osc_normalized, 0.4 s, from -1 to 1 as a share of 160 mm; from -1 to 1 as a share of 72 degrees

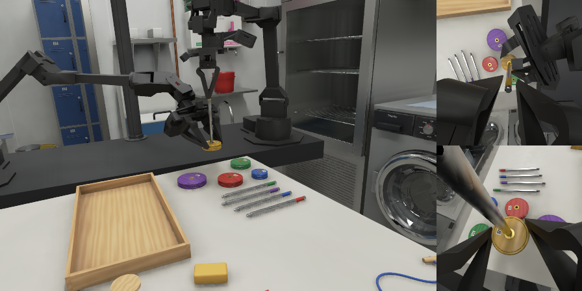R 315 144 80, 63 31 -71, 46 -89 2, 47. L 311 146 203, 3 -1 -100, -95 32 -3, 20. Camera 1004 -85 294, -90 32 -29, 35 94 -5

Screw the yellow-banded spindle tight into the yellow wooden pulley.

[0.000, 0.000, 0.000, 0.000, 0.000, 0.000, -0.26, 0.004, 0.001, 0.000, -0.012, 0.002, 0.482, 0.93]
